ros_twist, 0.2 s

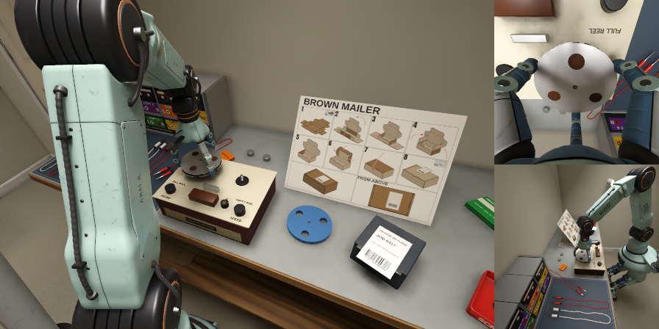R 406 141 957, -1 -1 -100, 57 82 -1, 119, tips 0 -69 147, 57 32 147, -60 33 147. Base. Camera -108 -242 1454, 69 31 -65, 33 -94 -8

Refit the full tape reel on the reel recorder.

twist: {linear: {x: -0.004, y: 0.008, z: -0.017}, angular: {x: 0.02, y: 0.09, z: 0.04}}
gripper: {position: 0.105}
thumb: {thumb_x: 0.000, thumb_y: 0.000, thumb_z: 0.000}
index: {index_x: 0.000, index_y: 0.000, index_z: 0.000}
middle: {middle_x: 0.000, middle_y: 0.000, middle_z: 0.000}
cmd_vel: {linear: {x: 0.000, y: 0.000}, angular: {z: 0.00}}
